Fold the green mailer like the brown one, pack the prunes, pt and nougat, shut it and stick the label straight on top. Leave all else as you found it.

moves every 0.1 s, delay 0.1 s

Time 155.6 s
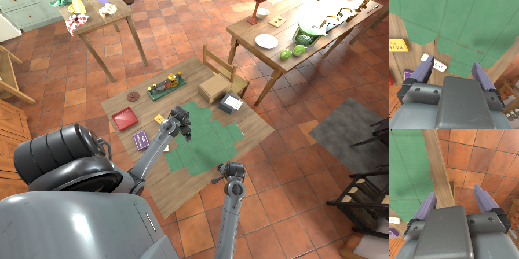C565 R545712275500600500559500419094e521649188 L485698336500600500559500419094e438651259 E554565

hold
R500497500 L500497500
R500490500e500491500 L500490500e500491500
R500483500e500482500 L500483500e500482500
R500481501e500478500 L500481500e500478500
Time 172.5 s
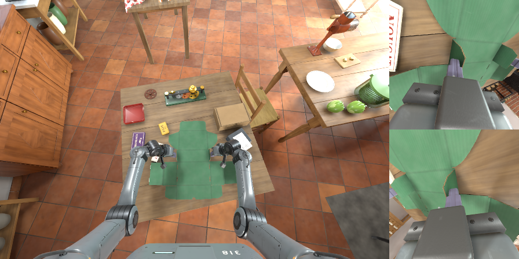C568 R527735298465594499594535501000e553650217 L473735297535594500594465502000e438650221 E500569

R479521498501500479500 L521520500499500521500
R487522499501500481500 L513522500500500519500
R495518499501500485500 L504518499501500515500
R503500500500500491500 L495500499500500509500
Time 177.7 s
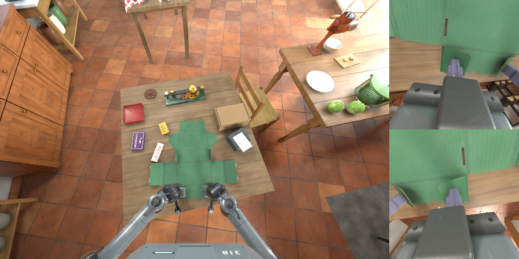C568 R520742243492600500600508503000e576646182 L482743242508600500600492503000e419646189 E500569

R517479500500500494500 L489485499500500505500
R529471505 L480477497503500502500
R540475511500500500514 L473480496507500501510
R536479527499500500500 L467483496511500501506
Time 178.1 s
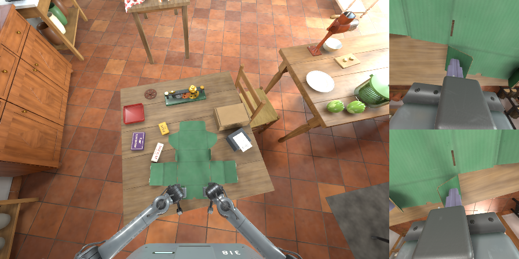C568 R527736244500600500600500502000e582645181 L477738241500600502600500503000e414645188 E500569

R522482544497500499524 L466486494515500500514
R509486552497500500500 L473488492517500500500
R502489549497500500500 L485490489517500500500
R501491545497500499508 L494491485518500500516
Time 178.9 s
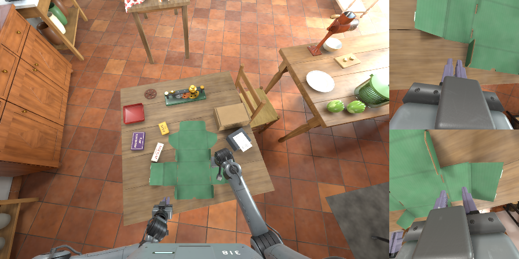C568 R535725285500600491600500502038e561651209 L462727231499584554600499502018e397636187 E500569

R485495557497500500500 L527496494521500501500e545511464
R486495550497500500500 L527499496518499501500e545508468
R491497530 L516500499510499501500e529505482
R497500509 L505500499
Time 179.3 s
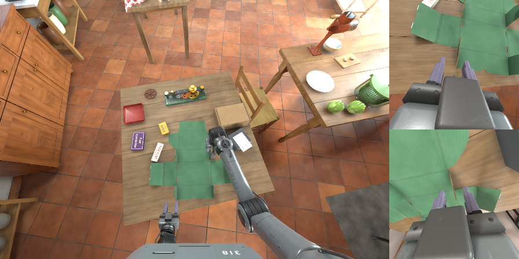C568 R529723306500599486600500502044e555648229 L471725228499566575600500502044e411640176 E500569

L499500498500500500500
hold
R501502500 L500503503
R501512498 L501510512e505501498
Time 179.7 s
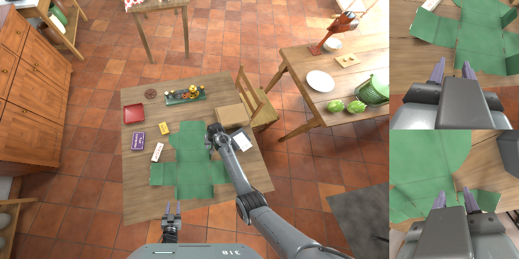C568 R528723308500599486600500502044e554647232 L472725228498564576600500502044e414640175 E500569

R500522497 L500516520e508503501
R501525497 L500518522
R500523498500500500460 L500517521500500500460
R498514498500500500460 L503510513500500499460
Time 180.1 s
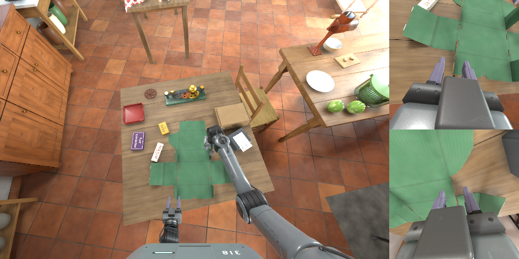C568 R528731307500599486600500502044e554646234 L472731235498564576600500503044e416641176 E500569

R495504499501500500460 L505503503500500500460
R496500499501500500460 L503500499500500500500
R499500499500500500473
L500500500500500500472
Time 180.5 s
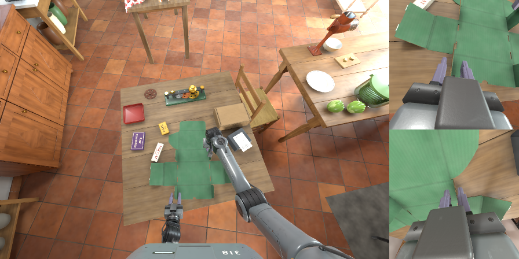C568 R527734307500599487600500502013e554646235 L474734238498564577600500503028e419643178 E500569

hold
hold
hold
hold
R500498499503500500506 L500498502495500500506
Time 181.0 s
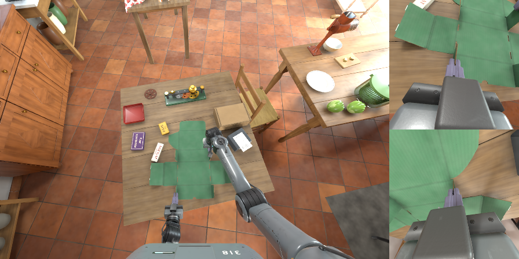C568 R527734307500599486600500503002e554646235 L474734238498564577600500503002e419643178 E500569

R501496498506500500500 L499496505489500500500
R501494495512500500500 L499495509482500499500
R501491493517500500500 L499493513476500499500
R501489489521500501500 L500492517470500499500
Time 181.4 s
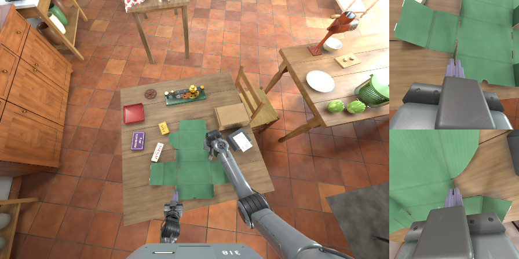C568 R527733306500600497600500503002e557648227 L474732240499576565600500502003e413642179 E500569

R501488486524500502500 L501493520467499498500
R500490484524499502500 L502494522469499498500
R498492482522498502500 L501496522474499499500
R497493481522498502500 L499499522477499499500
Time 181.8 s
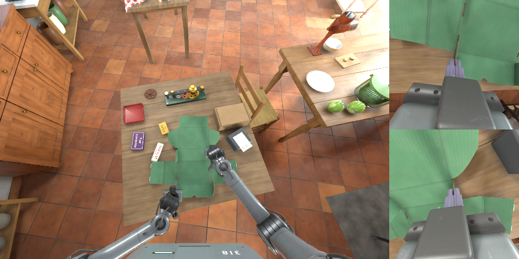C568 R528727300500593537600499501003e579650208 L474729248499598517600501502003e413643184 E500569

R497495477525499502500 L499503523479498498500
R497497474526499502500e518495481 L499508524483498498500
R498499473522498501500 L500512524491498499500
R498502473515498500500 L501514520
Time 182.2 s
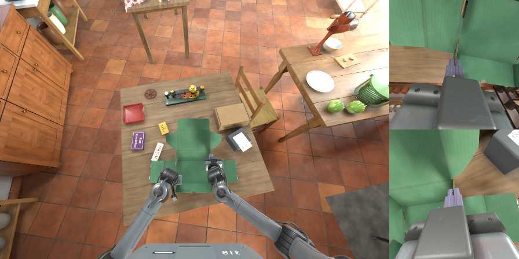C568 R528725292499572569600500501003e587648200 L473730258501599487600499502003e437649187 E500569

R498506474511498500500 L500515517501498500500
R497508476509498501500 L501516511
R497509478508498501500 L501515505501499501500
R497511479507498500500 L501513500
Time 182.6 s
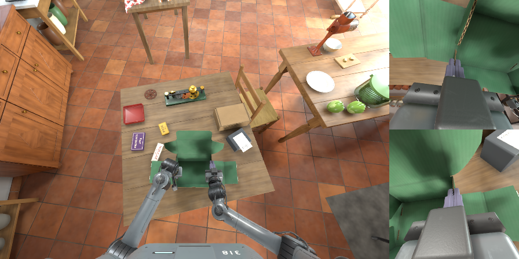C568 R528726284499560580600500501003e585647195 L473732265501599485600499502003e440650192 E500569

R497511483504498500500 L501511497
R497511486502498500500
R498509490
R499509493499499499500
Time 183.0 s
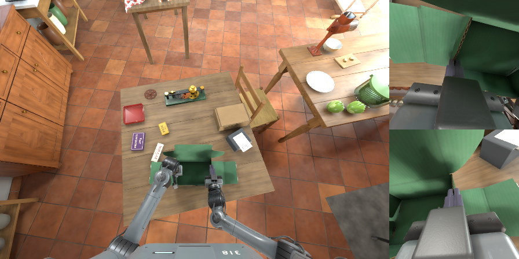C568 R528729278498550587600501502003e581648192 L473734266500599486600500502003e440650195 E500569

hold
hold
hold
L500500498500500500500
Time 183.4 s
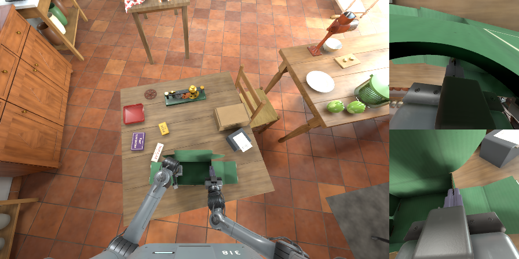C568 R528730277498549587600500502003e581648192 L473734266500599486600500502003e440650194 E500569

hold
R499505498
hold
hold
L500501499500500500517
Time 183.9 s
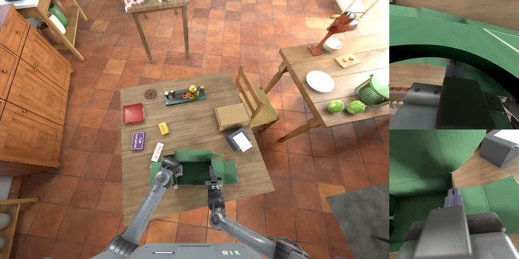C568 R528730277498550587600500502003e581648192 L473734266500599486600500502003e440650194 E500569

hold
hold
hold
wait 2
L500496500500499500508
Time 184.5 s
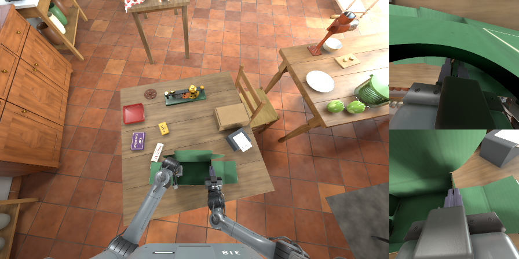C568 R528730277498550587600500502003e581648192 L473734266500599486600500502020e440650195 E500569

L500487500
L497476502501501500509
L490465505502502500500
L478467505505501500489
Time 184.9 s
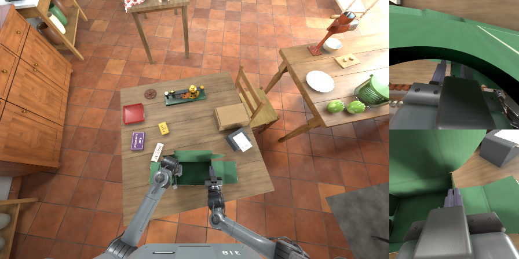C568 R528730277498550587600500502003e581648192 L472726267500599487600500502037e439650193 E500569

L459488502510501500500
L445508498513500500478
L439514498514500500500
L441515499515500500471
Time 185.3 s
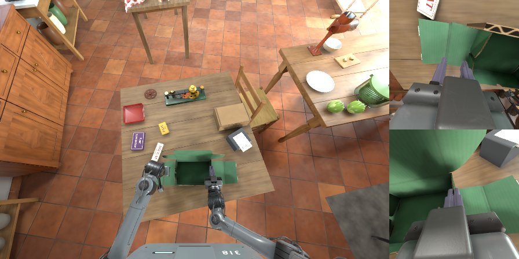C568 R528730277498550587600500502003e581648192 L450723268501600506600499501021e433646179 E500569

L443517500515500501500
L449520501512500501493
L461525504509500500500
L477531506506500500500
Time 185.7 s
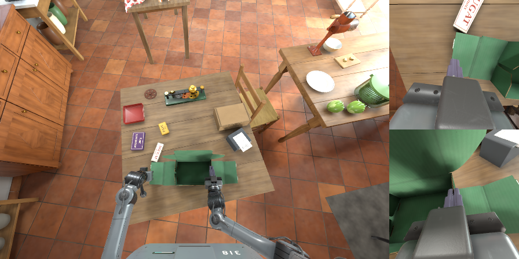C568 R528730277498550587600500502003e581648192 L430731268500598522600499501000e432643173 E500569

L492532503
L503525500500500499500
L509508499500500497500
L513493500500500493500
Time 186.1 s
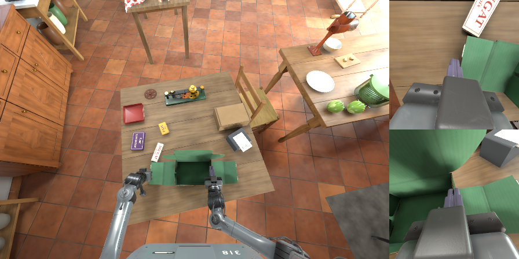C568 R528730277498550587600500502003e581648192 L429742270503597526600497501000e431645177 E500569

L516483500500500487500e514501500
L522479500500500482500
L528478499500500481500
L533482499500500482500
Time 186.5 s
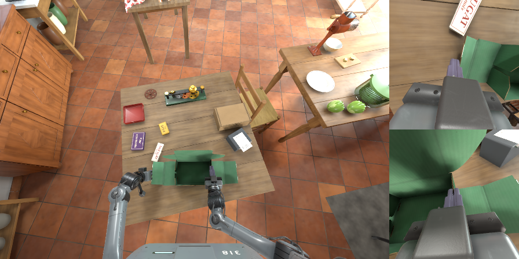C568 R528730277498550586600500502003e581648192 L437734270524593526597474501000e439646179 E500569

L534492499500501485500
L531505499500501489500
L518519499
L506520499499500500510
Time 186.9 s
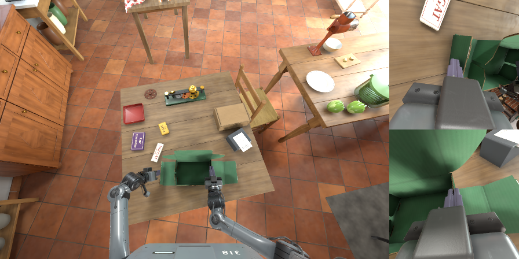C568 R528730277498550586600500502003e581648192 L448734270539588526591460500000e443647182 E500569

L501501499500500505507
L502483499500500508514
L505477499500500509500
L509477500500500508518
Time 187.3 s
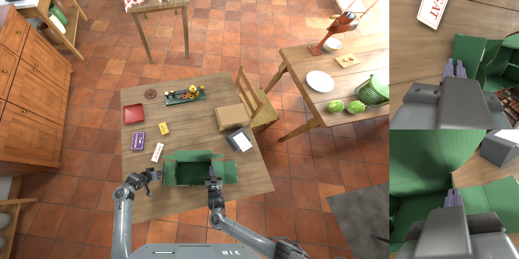C568 R528730277498550587600500502003e581648192 L450731270530592526595469500004e445646178 E500569

L514480500
L520483500500499500529
L524487500
L528491500500500498507
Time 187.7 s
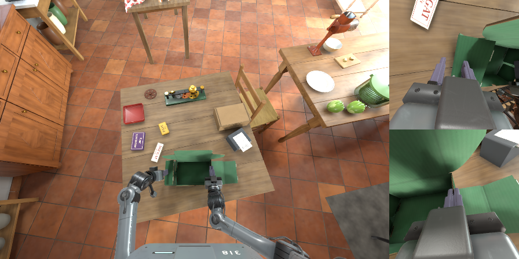C568 R528730277498550586600500502003e581648192 L458724270527593526596471501042e448644173 E500569

L530495500
L531499501500500502504
L529503501500500507500
L524506501500500511500
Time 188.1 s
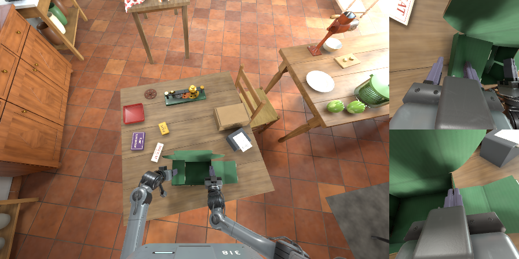C568 R528730277498550586600500502003e581648192 L471723271524594526597475501052e446643172 E500569

L518508501500500515500
L512509500500500518500
L506513499500500516500
L501518499500499508497
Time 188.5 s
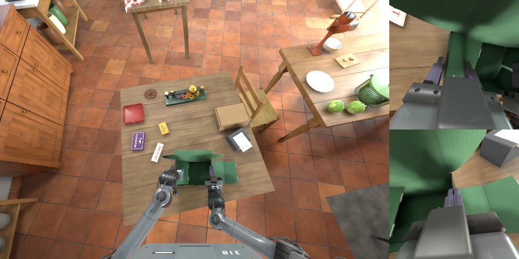C568 R528730277498550586600500502003e581648192 L477727271502597526600498500051e430647185 E500569

L499521500500499502488
L497520501
L495517503500500500475
L495516503
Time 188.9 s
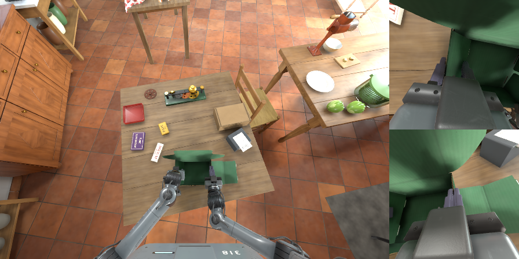C568 R528730277498550586600500502003e581648192 L476735271500597526600500501034e432648187 E500569

L497514502500501500490
L495513502500500500488
L497511502500500500490
L498508501500500500491
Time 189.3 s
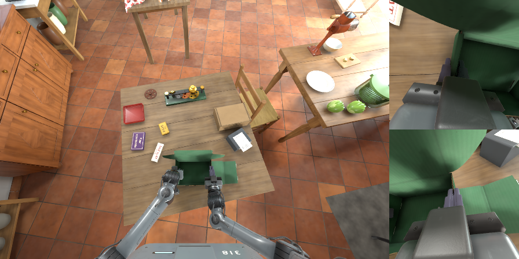C568 R528730277498550586600500502003e581648192 L473739272500597525600499501016e433648187 E500569

L499505501501500501492
L500505501501500501493
L500505501500500500493
L500505501500500500493
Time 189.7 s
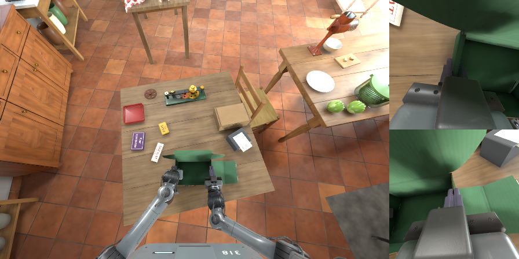C568 R528730277498550586600500502003e581648192 L473739272500597526600499501013e433648187 E500569

hold
hold
hold
hold
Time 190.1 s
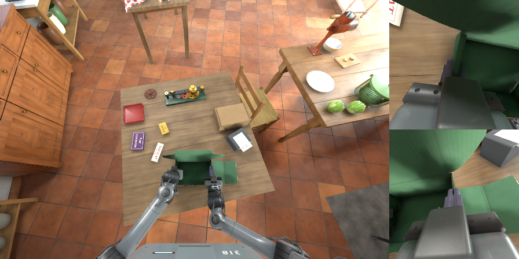C568 R528730277498550586600500502003e581648192 L473739272500597526600500501013e433648187 E500569

hold
hold
hold
hold
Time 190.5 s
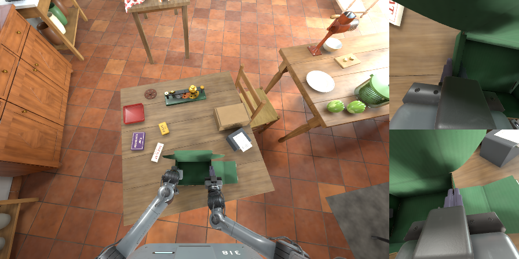C568 R528730277498550586600500502003e581648192 L473739272500597526600500501013e433648187 E500569

L500509500500500500508
L500514500
L500518500
L500521500
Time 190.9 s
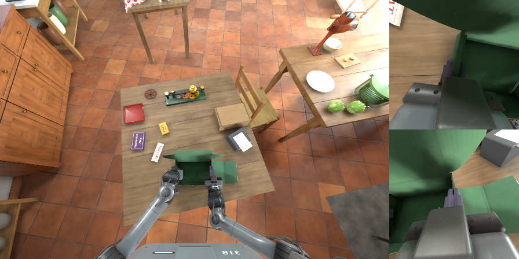C568 R528730277498550586600500502003e581648192 L473740273500597526600500501014e434649188 E500569

L500521499500500499508
L501514499500500499500
L501512498
L501512499
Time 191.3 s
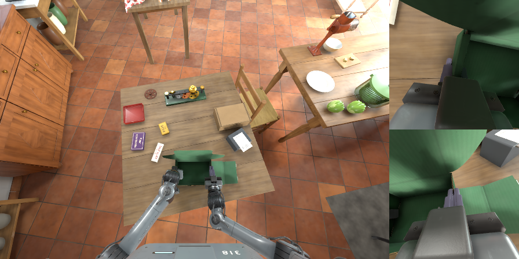C568 R528730277498550586600500502003e581648192 L473744273500597525600500501014e435649189 E500569

hold
hold
R501500499500500500500
hold
hold
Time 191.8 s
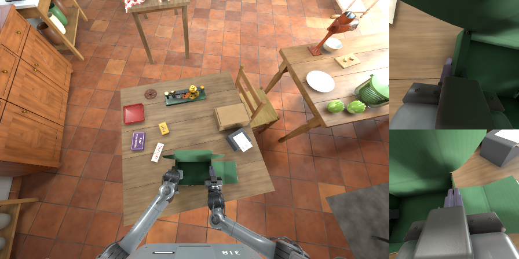C568 R528730277498550586600500502003e581648192 L473744273500597524600500501014e435649189 E500569

hold
R500500500500500500518 L500509499502500500490
hold
hold
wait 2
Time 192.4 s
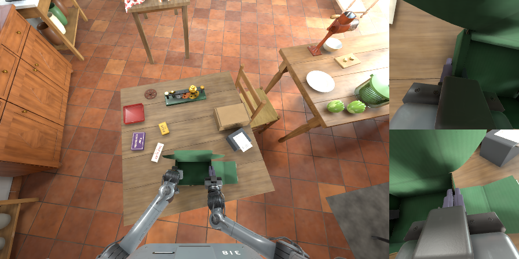C568 R528730277498551586600500502020e581648192 L473744273500597524600500501014e435649189 E500569

hold
R501500499500500500506
R502496495494500500500 L500507499
R502489489488500499507 L500504499
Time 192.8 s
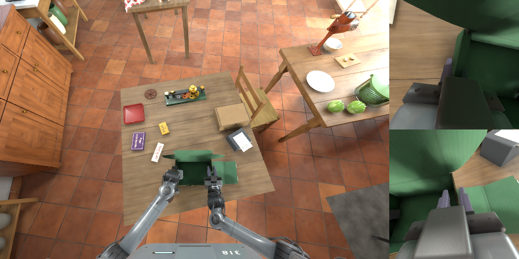C568 R528730277498552586600500502027e581648192 L473744273500597524600500501013e435649189 E500569

R507480484481501499500
R513474481475501500490
R530483486473500500500
R547498493474500500480
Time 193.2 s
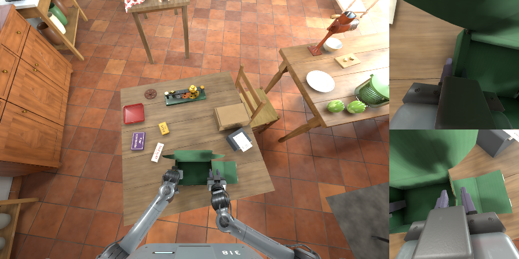C568 R532721270499576565600501501034e592644188 L473744273500597524600500501013e435649189 E500569

R552506498478500500500
R547507498482500500500
R543507498483500499494
R546511500484500499500
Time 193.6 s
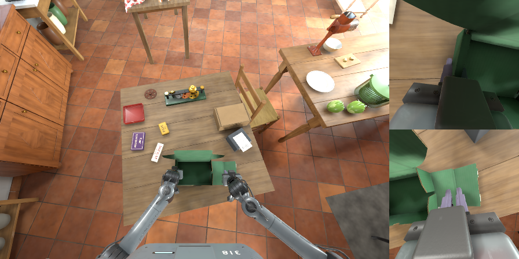C568 R553722269499592539600500501007e609635188 L473744273500597524600500501013e435649189 E500569

R549515501486500500495
R541522501
R526529504499500500500e503501509
R511532503502500500500 L500503500502500500500
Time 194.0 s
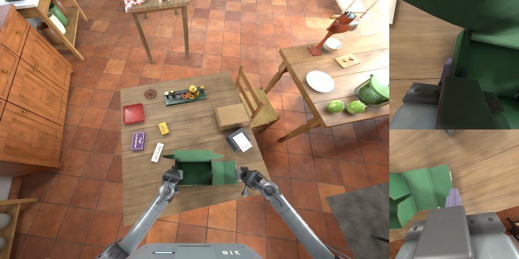C568 R571730270500597525600500501000e609635186 L473744272500597524600500501013e435649189 E500569

R500530502
R492516499500500503500
R488499500500500506500
R486489499500500511500
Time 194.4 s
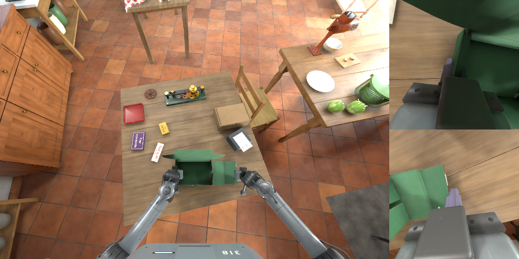C568 R571739271497597526600503500000e607637190 L473744273500597524600500501013e435649189 E500569

R482486499500500516500
R478485499500499518500
R474485499500499518500
R470491499499500516500
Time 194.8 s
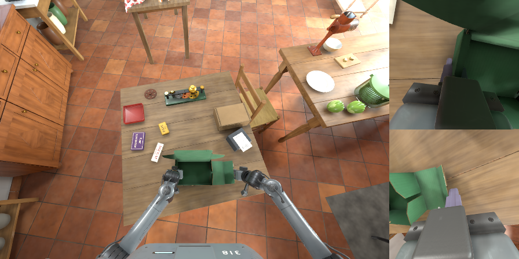C568 R563733271475593526597526501000e607636187 L473744272500597524600500501013e435649189 E500569

R468500499499500513500
R477514499500500508500
R490523499500500503510
R498510499500500497507
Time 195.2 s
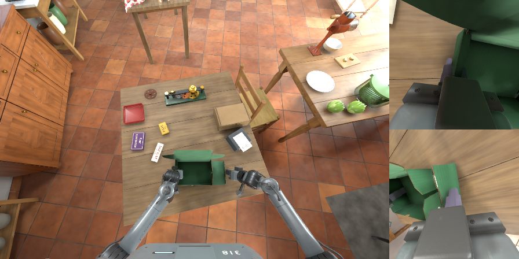C568 R552736271460588525591541501000e602640189 L473744272500597524600500501013e435649189 E500569

R499488499500500493514
R497478499500500491500
R494477500500500491528
R488480500501500494500
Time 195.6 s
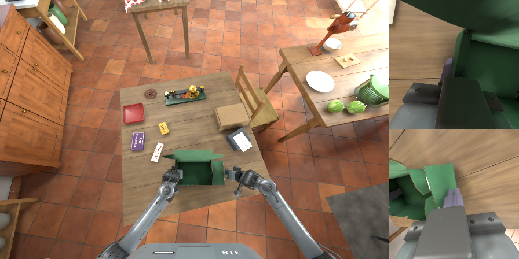C568 R551729271471592525595530501012e602639187 L473744272500597524600500501013e435649189 E500569

R482482499500500497530 L500503500
R477486499500500500500
R474489500500500502508
R471494499
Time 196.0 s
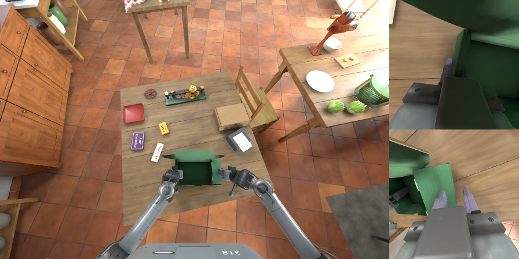C568 R543724271472593526596528501048e600640186 L473744272500597524600500501013e435649189 E500569

R468498499500500500504
R470503499500500496500
R473506500500500490500
R478509501500500483500
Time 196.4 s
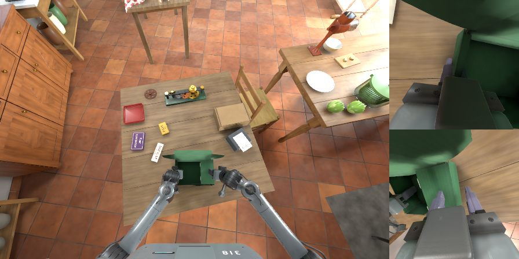C568 R530723271476594526597525501053e594643187 L473744272500597524600500501013e435649189 E500569

R484511502500500478497
R492515501500500483500
R499519501501500493487
R502521501
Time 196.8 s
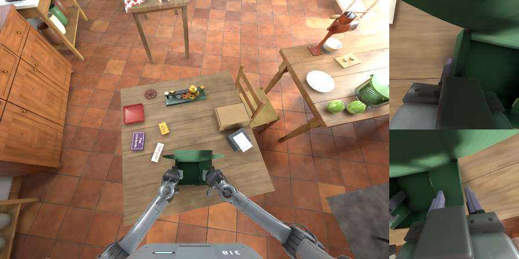C568 R524730271500596526600500501041e591646204 L473744272500597524600500501013e435649189 E500569

R504521501500500500487
R504519501
R502517501500500501487
R505516501
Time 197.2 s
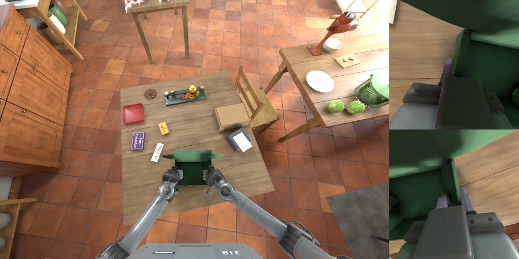C568 R526736272500597526600500501026e590647204 L472744272500597524600500501013e435649189 E500569

R503514502500500500490
R503511502500501500490
R501508501500501500492
R501508501500500500493
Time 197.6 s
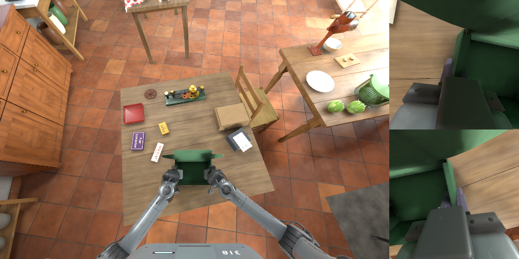C568 R527738273499597526600501501014e589647204 L472744272500597524600500501013e435649189 E500569

R501508501500500499493
R501508501500500499493
hold
hold
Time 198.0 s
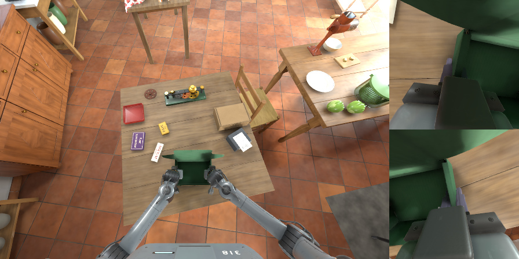C568 R528738273500597526600500501013e589647204 L472744272500597524600500501013e435649189 E500569

hold
hold
hold
hold
